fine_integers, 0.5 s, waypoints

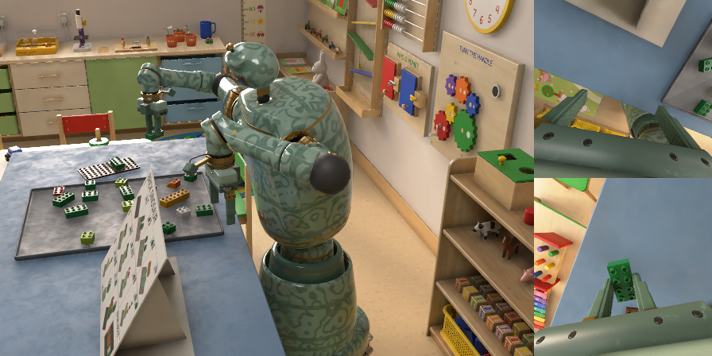R 375 -524 76, 1 1 -100, -51 86 1, 31. L 393 299 163, 0 0 -100, 0 -100 0, 110. Base. Camera 818 1598 893, -35 -83 -43, -92 39 0
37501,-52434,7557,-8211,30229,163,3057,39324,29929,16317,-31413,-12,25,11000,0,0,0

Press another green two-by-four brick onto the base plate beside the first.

38957,-51693,7727,-9393,29891,166,0,39275,29930,16346,-31420,-6,7,11000,1,2,2
